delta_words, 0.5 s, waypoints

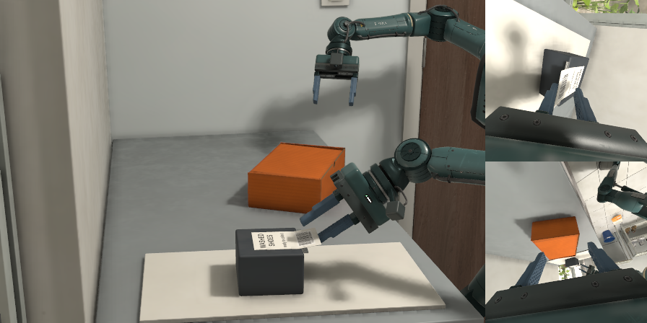R 229 420 1888, -15 75 -64, 98 2 -21, 80. L 118 495 1205, -82 57 -5, -57 -82 -2, 32. Base. Camera 600, 0 30 96, 100 1 0

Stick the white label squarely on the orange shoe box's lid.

R away 1 tipaway 0 L right 1 up 1 close 32 B500500500
